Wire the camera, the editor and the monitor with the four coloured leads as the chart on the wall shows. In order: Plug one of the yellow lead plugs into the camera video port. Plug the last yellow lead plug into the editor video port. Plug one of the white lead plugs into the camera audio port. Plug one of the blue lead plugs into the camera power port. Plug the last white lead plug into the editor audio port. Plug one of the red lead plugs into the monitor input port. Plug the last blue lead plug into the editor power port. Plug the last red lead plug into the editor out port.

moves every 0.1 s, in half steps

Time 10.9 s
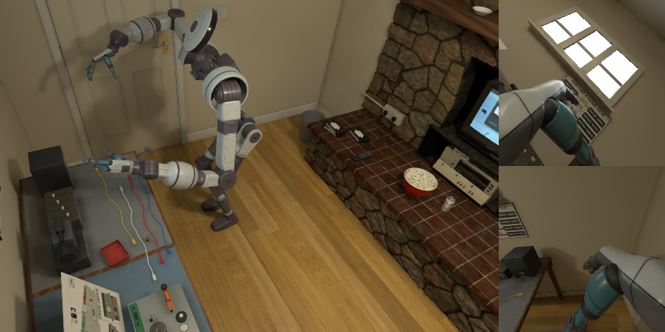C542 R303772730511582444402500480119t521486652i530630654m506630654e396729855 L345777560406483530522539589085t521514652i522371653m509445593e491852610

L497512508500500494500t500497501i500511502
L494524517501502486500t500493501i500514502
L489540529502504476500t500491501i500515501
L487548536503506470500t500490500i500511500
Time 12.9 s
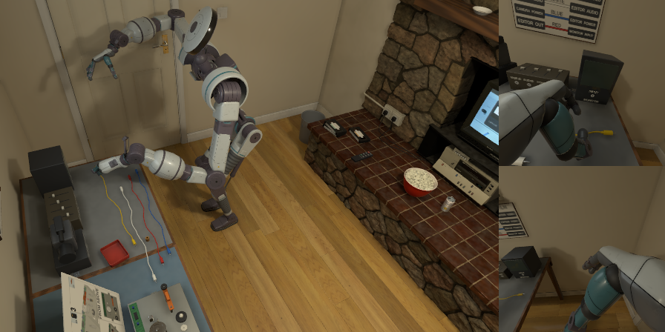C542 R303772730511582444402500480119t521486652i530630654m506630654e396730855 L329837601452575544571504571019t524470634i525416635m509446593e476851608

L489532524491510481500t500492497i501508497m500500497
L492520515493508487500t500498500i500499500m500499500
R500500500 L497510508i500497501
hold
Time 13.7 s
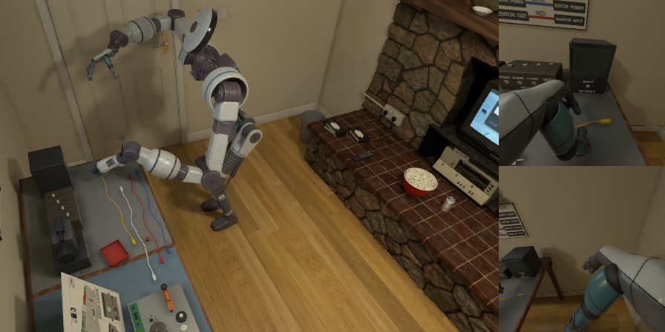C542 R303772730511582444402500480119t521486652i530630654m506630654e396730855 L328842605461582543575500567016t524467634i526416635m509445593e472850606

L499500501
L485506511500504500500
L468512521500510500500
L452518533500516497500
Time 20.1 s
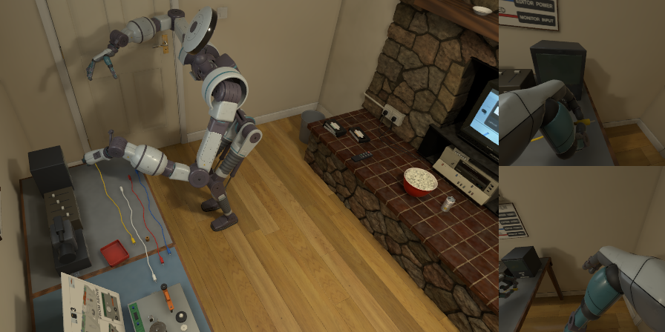C542 R303772730511582444402500480119t521486652i530630654m506630654e396730855 L312837617468580551585500553000t524459633i528432635m509445582e455845605

L501412501508496506500
L501410501508496506500
L501412504510494505500
L503412503510494505500
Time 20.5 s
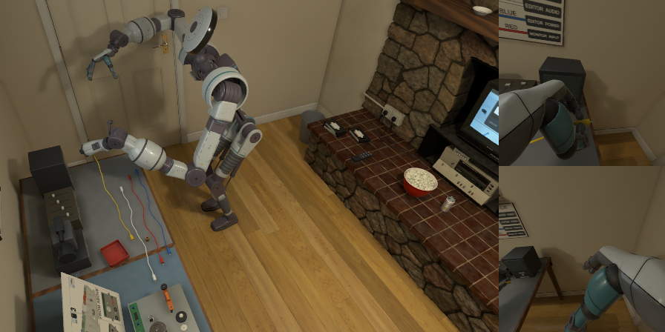C542 R303772730511582444402500480119t521486652i530630654m506630654e396730855 L312821617464577553583501555000t524459633i527432636m509445582e450843605

L501412501508496506500e471478480
L503410500508496506500e479468454
L503410500508496506500e476466454
L503412500508496506500i501504498
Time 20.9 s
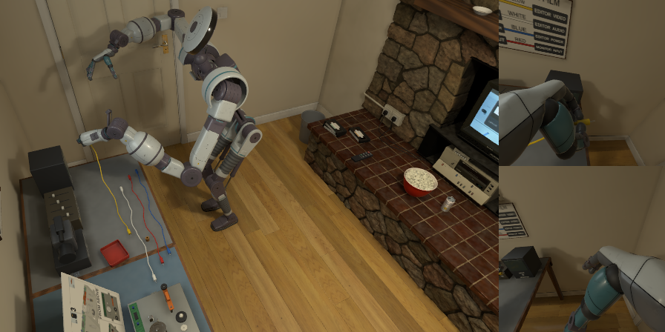C542 R303772730511582443402500480119t521486652i530630654m506630654e396730855 L313803618459572556581500558000t524459633i527432636m509445582e445837598

L501412501508494506500i501503498
L501410501508494506500
L507414493508492503500
L514420479508490503500
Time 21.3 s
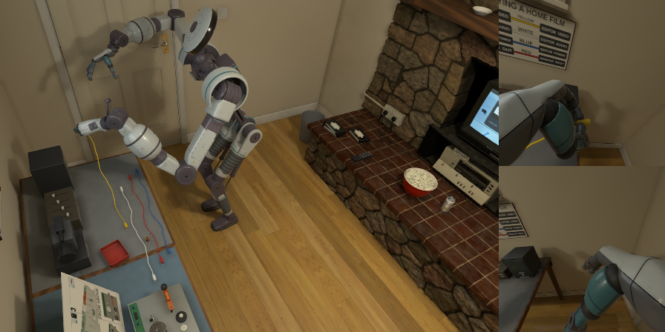C542 R303772730511582443402500480119t521486652i530630654m506630654e396730855 L313783618453566559578500562000t524459633i528432636m509445582e437833597

L523440457506482503500
L530468438503478500500
L534496425502476496500
L536516424500476494500t501496498i500504498m500500499
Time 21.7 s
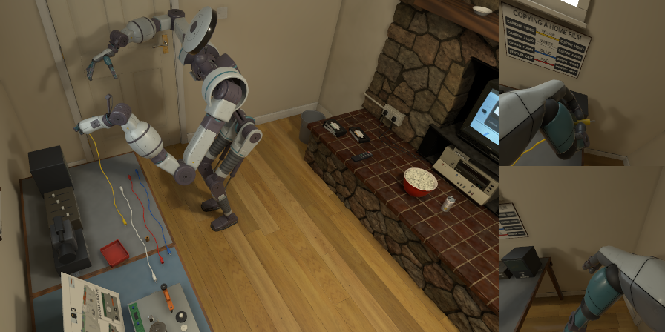C542 R303772730511582443402500480119t521486652i530630654m506630654e396730855 L318775606445564554569498572000t524459633i528432636m509445582e437831594

L534528425497476494500t501495498i500505498m500500498
L534530428497478494500
L534530425497478494500t501494498i501506497
L534532425497478494500i501505497m500499499
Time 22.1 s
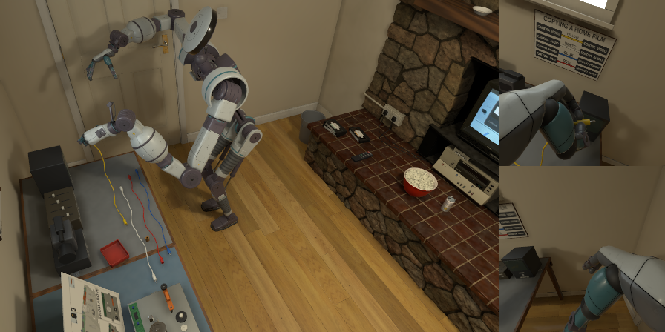C542 R303772730511582443402500480119t521486652i530630654m506630654e396730855 L325781591440567544557497582000t524459633i527432636m509445580e446834591

L534532425497478494500t501495498
L533532426497478494500t502496498i501504498e540506482
L533530426497476494500t501497499i500503499e539504483
L533530426499476493500t501496498i501504498e536504486
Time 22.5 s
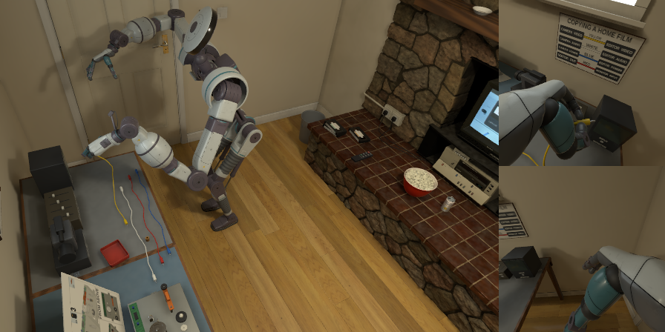C542 R303772730511582443402500480119t521486652i530630654m506630654e396730855 L331787575437570534543496590000t525459633i527432636m509444579e454835588

L534530425499476493500t501497499i501503498m500501501e534504490
L533532426497478494500e533504489
L533532426497478494500i500503498m500501502
L533532426497478494500
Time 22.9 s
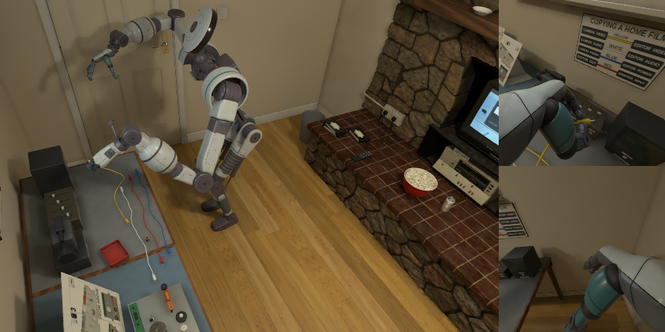C542 R303772730511582443402500480119t521486652i530630654m506630654e396730855 L338793560435572523529495596000t525459633i528432636m509445580e461836586

L534530425497476494500
L533532426497476494500
L531530425497476494500i501504498
L531530425499476493500t501495498m500499499
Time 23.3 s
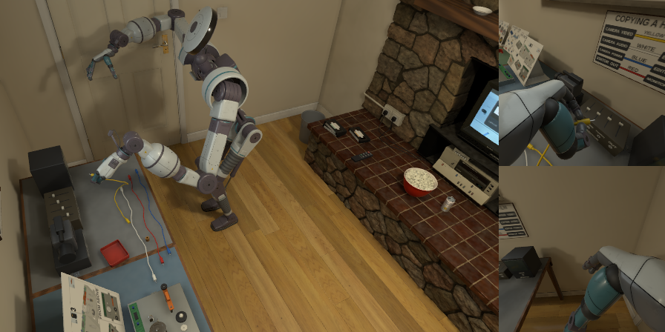C542 R303772730511582443402500480119t521486652i530630654m506630654e396730855 L344800545435575512513495599000t525459633i527432636m509445581e466837585

L533530426498478491500i501505497m500499498e511504503
L533532426496478493500t501494498i501506497e510504505
L533532426497478494500e513502499
L531530425497476494500t500493497e513498493
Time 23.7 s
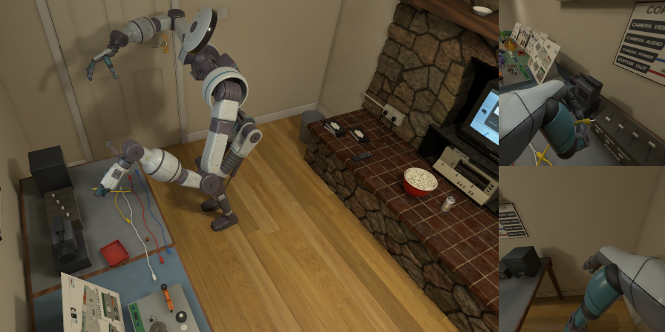C542 R303772730511582443402500480119t521486652i530630654m506630654e396730855 L351806529437578502498496600000t525459633i527432636m509444579e468837585

L531530425497476494500i501507496e510496491
L530532426497476494500t501492497e510496491
L531532428497476494500
L531528425497476494500
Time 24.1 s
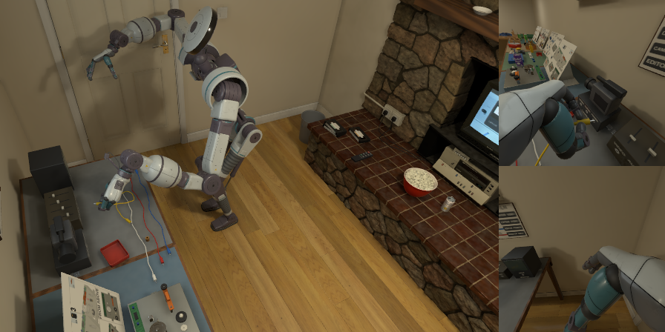C542 R303772730511582443402500480119t521486652i530630654m506630654e396730855 L357812514441580491482498598000t525458633i527432636m509444579e470837583

L531528425497478494500
L533528424497478494500
L536534418497480497500e511492485
L538544411499482499500e516492485
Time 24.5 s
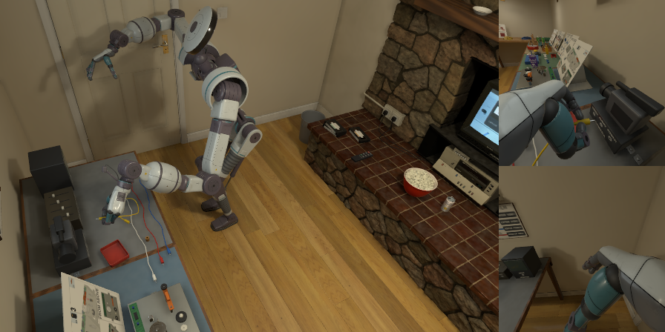C542 R303772730511582443402500480119t521486652i530630654m506630654e396730855 L364818498446582482468499595000t525458633i527432636m509444579e471835581

L536564412499484499500e520498492
L533578424499486499500e517504501
L527584440497488500500e517508506
L519576453499490501500e514508509
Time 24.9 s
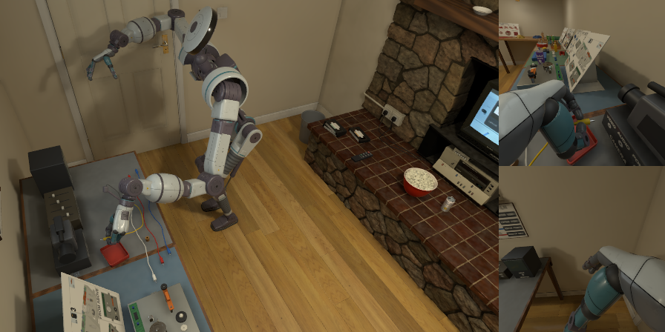C542 R303772730511582444402500480119t521486652i530630654m506630654e396730855 L370831483448582477459500591000t525458633i527432636m509444579e474835580

L514560468499492501500
L508544479
L503522492
L500508497t501495498i501506497m500500499
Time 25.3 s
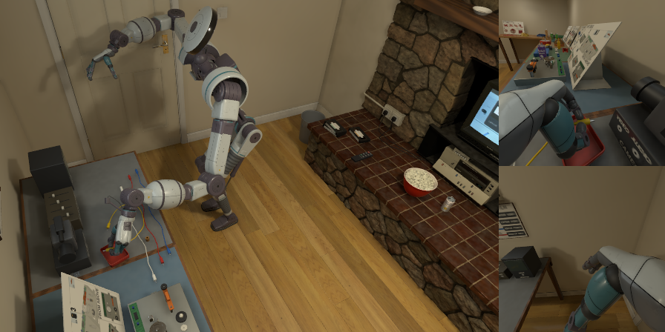C542 R303772730511582444402500480119t521486652i530630654m506630654e396729855 L373842476449582475456500590000t525458633i527432636m509444579e475836581

Lt501497499i501504498
Lm500500501
Lm500501502
Lm500501503
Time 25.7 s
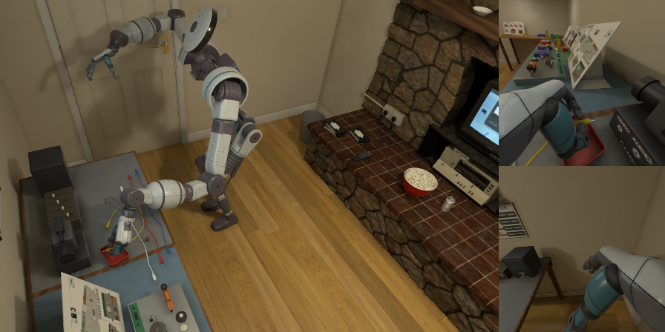C542 R303772730511582444402500480119t521486652i530630654m506630654e396729855 L373842476449582474456500590000t525459633i528432636m509444580e476836581

hold
hold
L486506502501496499500
L472512504500492497500
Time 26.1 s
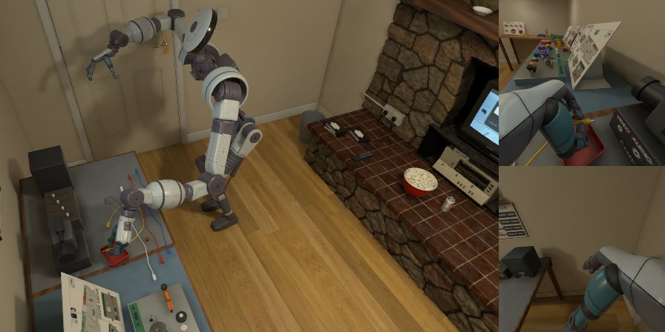C542 R303772730511582444402500480119t521486652i530630654m506630654e396730855 L372842476449582474455500589000t525459633i528432636m509445581e475836581

L459516508502490496500t500496498
L457516507502490496500
L459514505503492497500
L466512501500492497500t501496499
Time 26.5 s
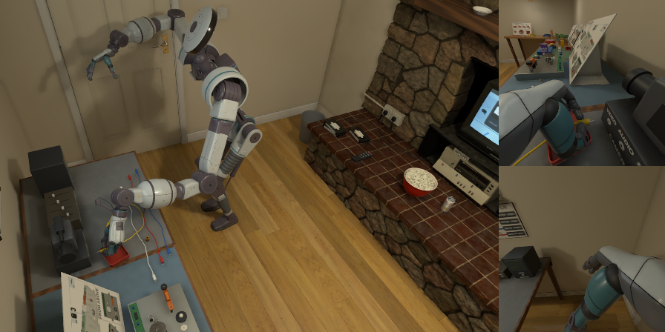C542 R303772730511582444402500480119t521486652i530630654m506630654e396730855 L364846478453584472449500586000t525459633i528432636m509445581e465835583

L475506496
L479504495
L481498491
L482498492
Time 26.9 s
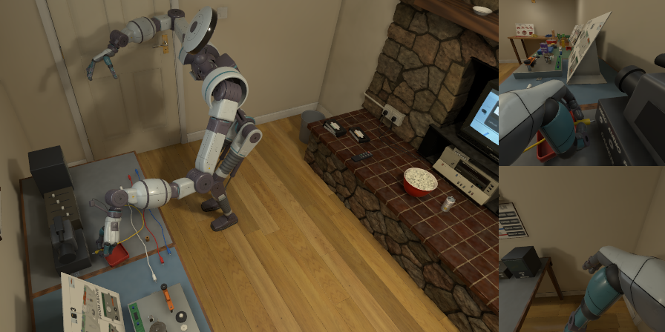C542 R303772730511582444402500480119t521486652i530630654m506630654e396730855 L360846477454584471448501585000t525459633i528432636m509445581e459833583

L488500492
L489500494
L492498494e495492491
L494500497
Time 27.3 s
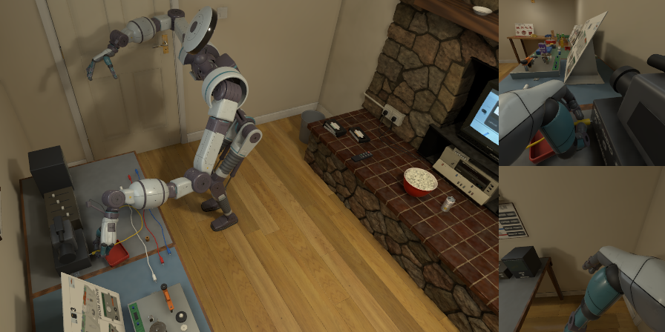C542 R303772730511582444402500480119t521486652i530630654m506630654e396729855 L357847475454584471448501585000t525459633i528432636m509445581e457832582

L497500500
L496500501
L499500499
L499502496
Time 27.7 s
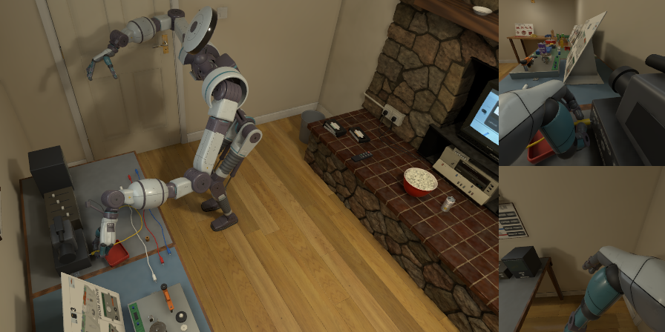C542 R303772730511582444402500480119t521486652i530630654m506630654e396729855 L357846475454584471447501585000t525459633i528432636m509445581e457831581

L499502496
L496500498
hold
hold
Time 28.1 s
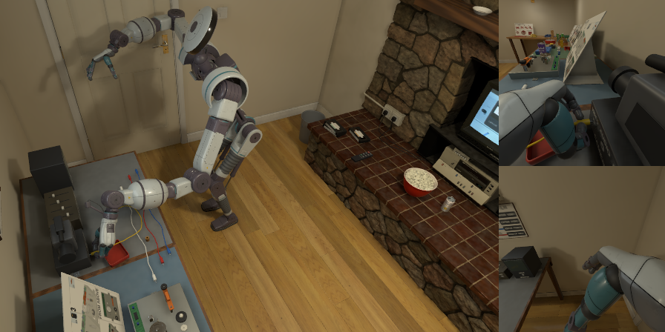C542 R303772730511582444402500480119t521486652i530630654m506630654e396729855 L356847475454584471448501585000t525459633i528432636m509445581e456831581

Lt501495498
Lt501496498m500500499
Lt501495498
L497500500t501492497i501508496m500499500
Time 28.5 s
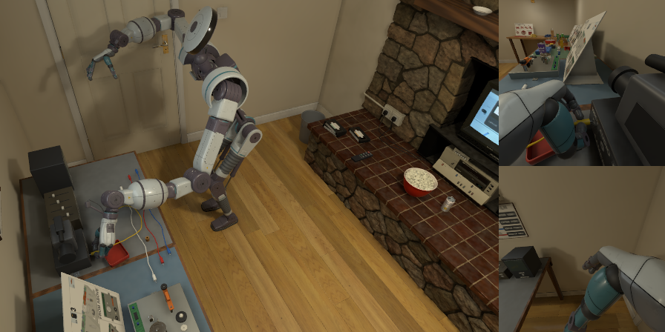C542 R303772730511582444402500480119t521486652i530630654m506630654e396729855 L356847475454584471448501585000t525458633i528432636m509445581e456831581

L493498498500498500500t502486494i502513493m500500501
L492498497t503480490i504518488m500499500
L489500497500498500500t504479489i505520487m500500499
L489500497500498500500m500500498
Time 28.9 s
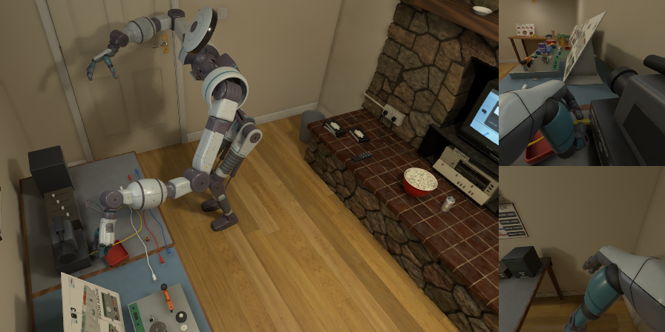C542 R303772730511582444402500480119t521486652i530630654m506630654e396729855 L355846475454584470447501585000t524458633i527432636m509444581e455830581

L489500497500496500500m500500498
L490498495
L487498495
L486498494
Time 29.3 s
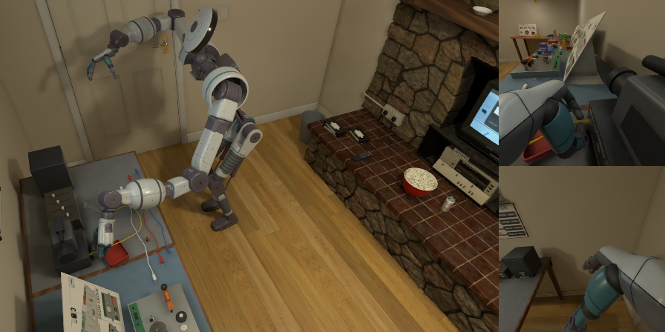C542 R303772730511582444402500480119t521486652i530630654m506630654e396730855 L355846474455584470445501584000t523457633i527432636m509444579e453830581

L486500494
L486500494
hold
L486500494t505480490i505521486
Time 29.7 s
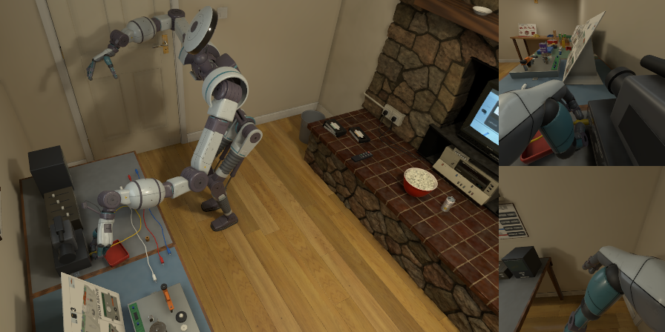C542 R303772730511582443402500480119t521486652i530630654m506630654e396729855 L354846474455584470445501584000t522457633i527432636m509444579e453829581

hold
L486498494
L489498497
L489498497
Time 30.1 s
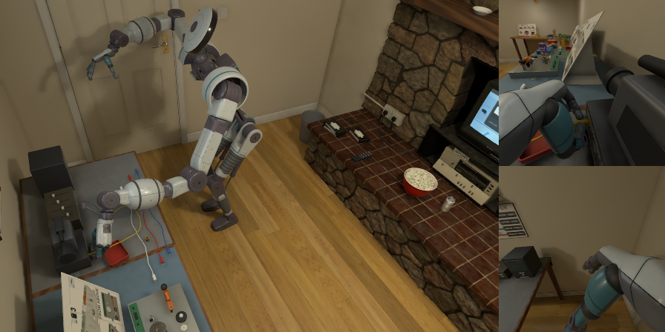C542 R303772730511582444402500480119t521486652i530630654m506630654e396729855 L353846473455584470445501584000t522457633i527432636m509444579e452829581

hold
L487498495
hold
hold
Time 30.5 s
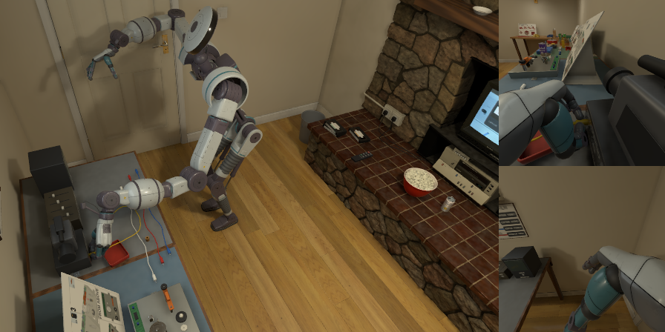C542 R303772730511582443402500480119t521486652i530630654m506630654e396729855 L353846473455584470445501584000t522457633i527432637m509444579e452829581

hold
L496500498
L501500501
L503500500
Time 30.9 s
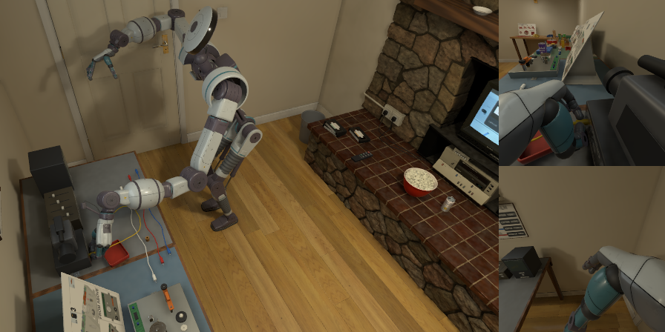C542 R303772730511582444402500480119t521486652i530630654m506630654e396729855 L353846473454584470445501584000t522457633i527432637m509444579e452829581

hold
hold
L497500500t503485492i503517489
Lt501495498i501506497
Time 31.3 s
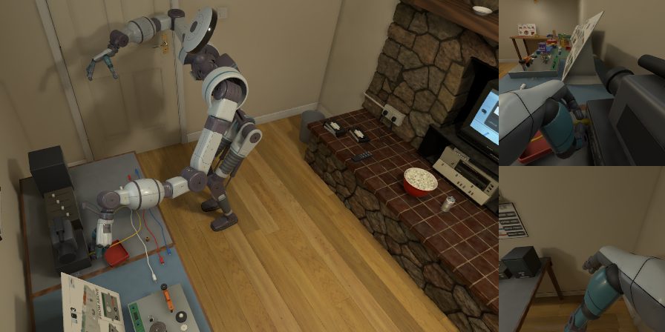C542 R303772730511582444402500480119t521486652i530630654m506630654e396729855 L353847473455584470445501584000t522457633i528432637m509444579e452829581

Lt500501500i499500500
Li499499500
Lt500501500
Lt500501500i500499500
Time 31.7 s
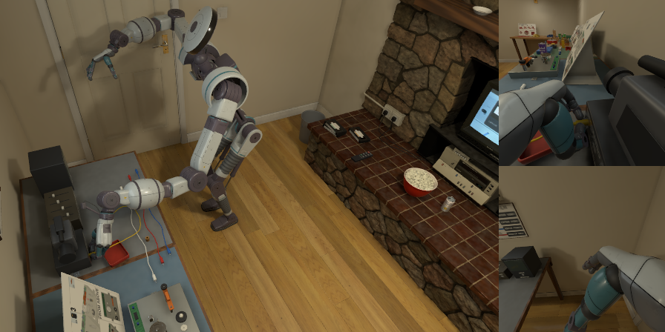C542 R303772730511582444402500480119t521486652i530630654m506630654e396729855 L353846473455584470445501584001t522458633i527430637m509444579e452829581

Lt500503500i499497500
Lt501507500i499491499m500501504
Lt501508500i498487498m500501508
Lt501504500i499493498m500502509
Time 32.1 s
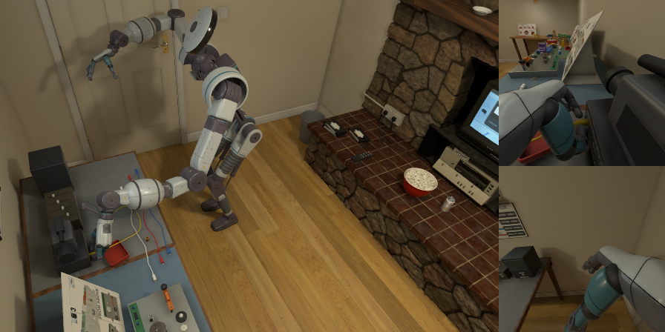C542 R303772730511582444402500480119t521486652i530630654m506630654e396729855 L353847473455584470445501584010t523464633i526422636m509445583e452829581

L500496500t501500500i500498499m500500508
L504480502t501498500i500502500m500500506
L510464505t501501500i500498500
L518450508
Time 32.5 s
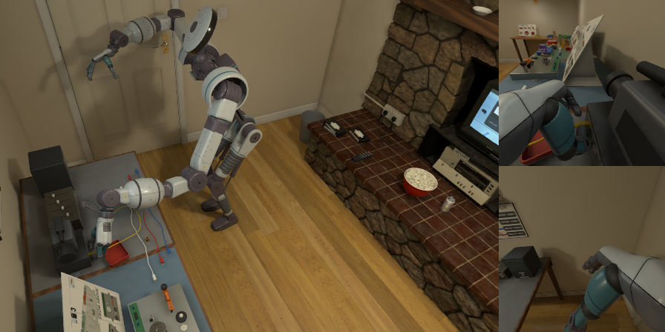C542 R303772730511582444402500480119t521486652i530630654m506630654e396729855 L353844474455584470445501584011t524464633i526420635m509446591e452829581

L526446514e519500491
L539436519e529504490
L551430526e536508492
L562424532e537510493
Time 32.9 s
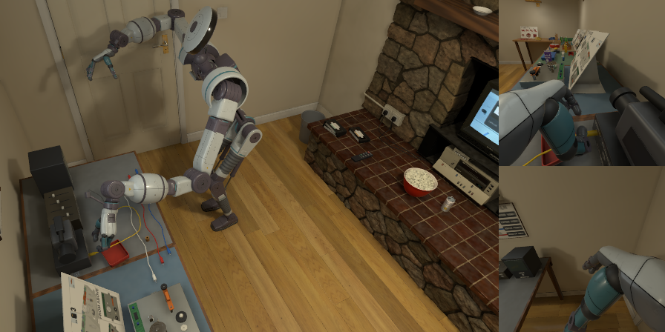C542 R303772730511582443402500480119t521486652i530630654m506630654e396730855 L361831477455584469445501584014t524466633i526417635m509446592e458830579

L564418534e536506492
L560424529m499500501e532502490
L550436525
L539454519
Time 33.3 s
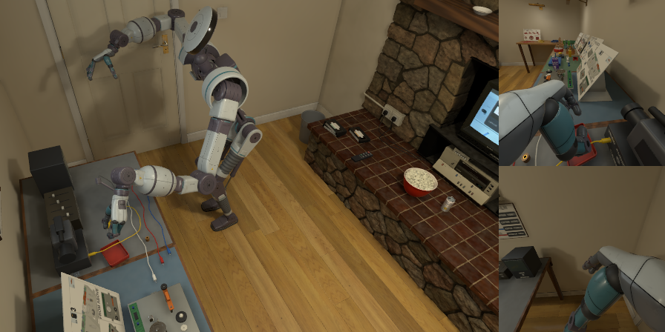C542 R303772730511582443402500480119t521486652i530630654m506630654e396729855 L373816484454583469445501584014t524466633i526417635m508446593e464831578

L526468514
L514482506
hold
hold
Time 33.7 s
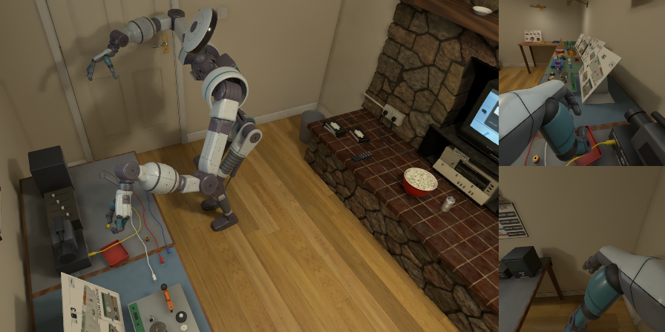C542 R303772730511582443402500480119t521486652i530630654m506630654e396730855 L376811485455584469445501584014t524466633i526417635m508446593e466831578

hold
hold
hold
B500502501
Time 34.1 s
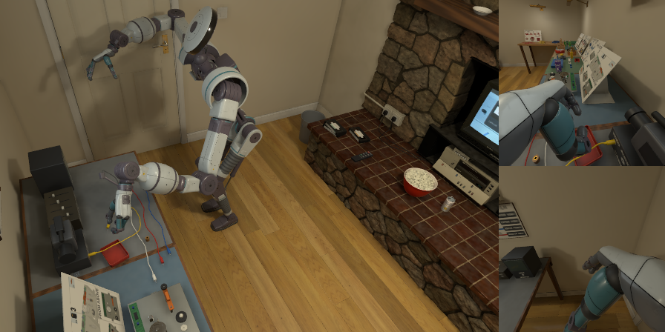C542 R303772730511582444402500480119t521486652i530630654m506630654e396730855 L376811485455584470445501584014t524466633i526417635m508446593e466831577

B500504503
B500506505
B499509507
B499512510
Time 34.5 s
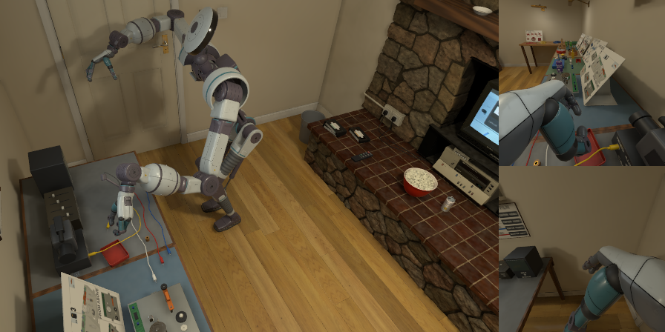C542 R304772726512582444402500479119t521486652i530630654m506630654e396730852 L380811482455584469444501583014t524466633i526417635m508446593e468831575

B498514512
B498516514
B498519515
B498522518
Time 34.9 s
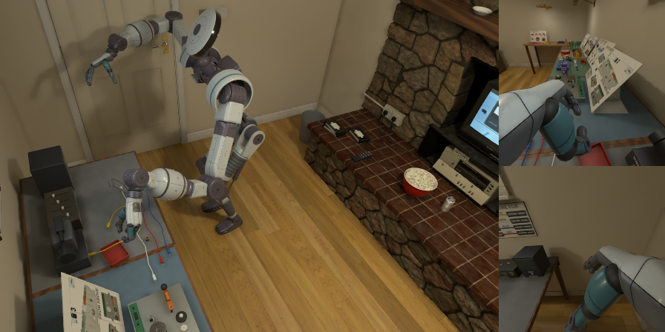C542 R307772715514582444403500475119t521486652i530630654m506630654e394730844 L392811473456584467441501581014t524466633i526417635m508446593e477831570

B497524520
B497526522
B497528523
B496530524
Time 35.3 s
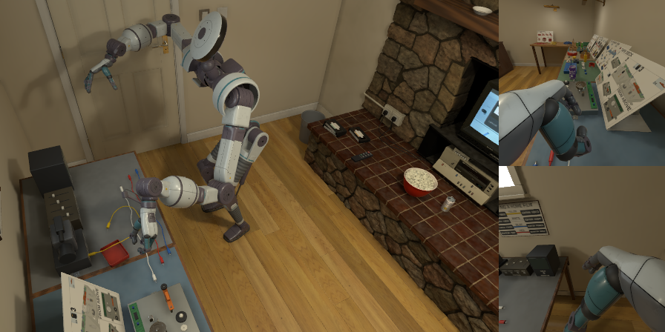C542 R311772698517582445404500471119t521486652i530630654m506630654e392730830 L409811461458584465437501578014t524466633i526417635m508446593e490831561

B496532526
B496534528
B496536530
B495537531
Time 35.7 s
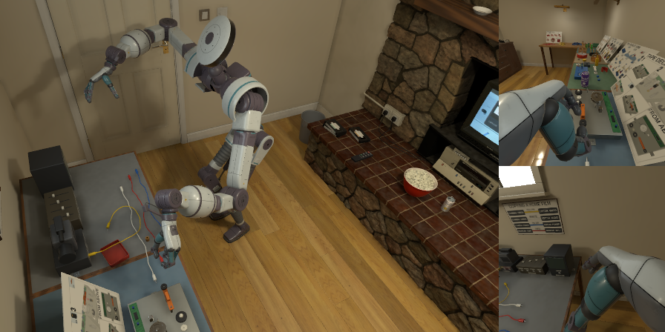C542 R320772675521582446407500464119t521486652i530630654m506630654e390730811 L434811446461584462432501573014t524466633i526417635m508446593e509831551

B495539532
B495540532
B495541533
B494541534
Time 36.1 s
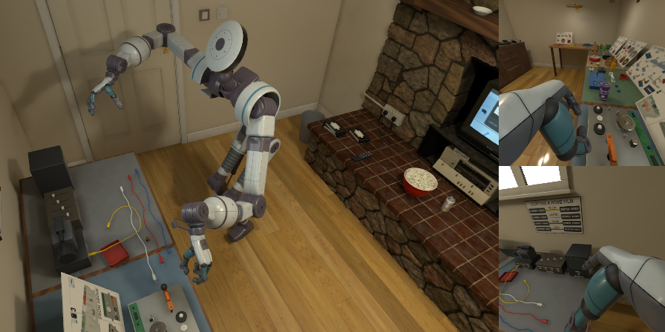C542 R334772644526582449411500454119t521486652i530630654m506630654e390730789 L471811428465584459425501566014t524466633i526417635m508446593e532831541

B494542535
B494543536
B495544536
B495544536
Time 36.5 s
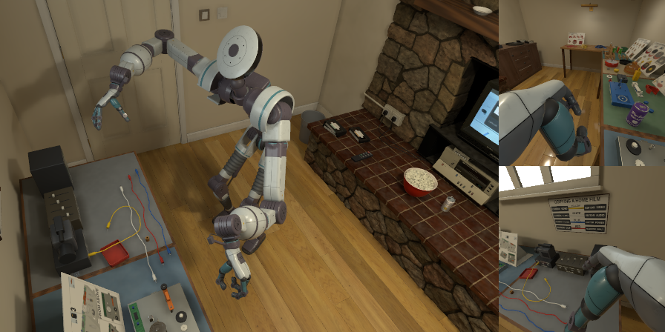C542 R349772619531582451415500447119t521486652i530630654m506630654e392730766 L503811416468584456419501559014t524466633i526417635m508446593e558831532

B495544536
B494543536
B494543536
B494543535
